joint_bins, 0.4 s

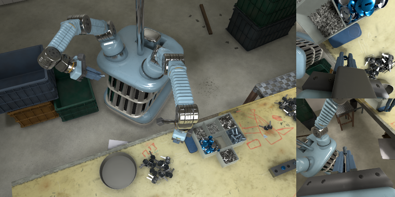R joints -32 45 -11 43 38 111 86, 471 85 127, -48 57 -67, 76 65 0, 10. L joints 14 32 -24 38 -2 100 68, 515 529 36, 2 -3 -100, 98 21 2, 15. Torso joints 252. Camera 942 622 1028, -46 -26 -85, -51 86 1

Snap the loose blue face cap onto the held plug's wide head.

128 128 128 128 128 128 128 15 135 103 148 162 154 120 85 28 128
